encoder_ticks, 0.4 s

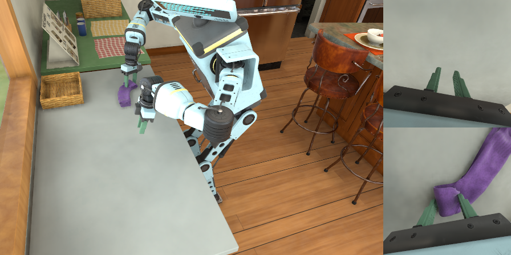R joints 118 64 -116 126 -109 62 -58, 411 -273 818, 13 9 -99, 81 57 16, 51. L joints 113 62 -86 127 76 -85 64, 454 266 940, 26 -1 -97, 3 100 0, 30. Torso joints 410. Base. Camera 596 1180 1741, -28 -70 -65, -94 33 5
3392,2773,730,3483,803,2755,1383,51,3328,2757,1071,3497,2910,1081,2774,30,410,0,0,2048

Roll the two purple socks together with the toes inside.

3409,2728,733,3449,865,2806,1373,45,3331,2758,1072,3499,2913,1079,2774,30,409,0,0,2048
